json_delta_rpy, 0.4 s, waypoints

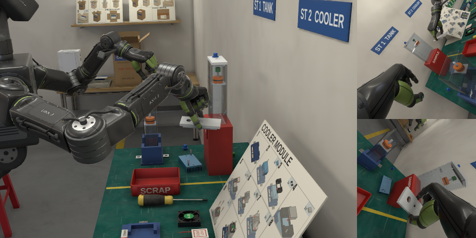R 573 -232 996, 40 -2 -92, 44 88 17, 28, tips 15 17 124, 14 76 125, 7 45 62, -10 42 56, -22 41 51. L 519 155 1054, 43 -15 -89, -55 74 -39, 16, tips 15 -25 124, 15 -68 125, 6 -44 75, -10 -40 66, -22 -39 59. Base. Camera 176 -1364 1389, 27 91 -31, 96 -29 -3

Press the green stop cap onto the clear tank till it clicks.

{"right": {"position": {"x": -50.5, "y": 58.9, "z": 36.4}, "rotation": {"roll": 10.9, "pitch": 0.0, "yaw": -5.8}, "grip": 0.13, "thumb": {"thumb_x": 1.1, "thumb_y": 20.1, "thumb_z": -4.0}, "index": {"index_x": 2.5, "index_y": -20.3, "index_z": -4.1}, "middle": {"middle_x": 0.0, "middle_y": 0.1, "middle_z": 0.0}, "ring": {"ring_x": -0.5, "ring_y": -0.5, "ring_z": 0.5}, "little": {"little_x": 0.5, "little_y": -0.4, "little_z": 0.3}}, "left": {"position": {"x": 0.3, "y": -0.1, "z": -0.1}, "rotation": {"roll": 0.0, "pitch": 0.1, "yaw": 0.0}, "thumb": {"thumb_x": -0.2, "thumb_y": 0.3, "thumb_z": -0.4}, "index": {"index_x": -0.2, "index_y": -0.4, "index_z": 0.0}, "middle": {"middle_x": -0.1, "middle_y": 0.1, "middle_z": 0.0}, "ring": {"ring_x": 0.0, "ring_y": 0.0, "ring_z": 0.2}, "little": {"little_x": 0.2, "little_y": 0.0, "little_z": 0.0}}}
